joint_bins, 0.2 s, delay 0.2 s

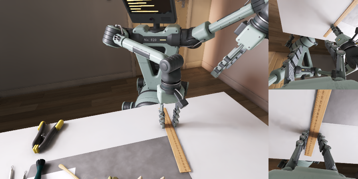R joints 106 -11 -109 51 -63 83 -145, 603 147 20, 0 0 -100, 38 -93 0, 33. L joints -36 131 40 75 150 -102 77, 507 310 217, -23 -41 -88, 86 -50 1, 82. Torso joints 185. Camera 1100 192 476, -81 -28 -52, -29 95 -7

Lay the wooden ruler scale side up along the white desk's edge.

133 127 132 124 130 135 126 43 128 128 128 128 128 128 128 181 128
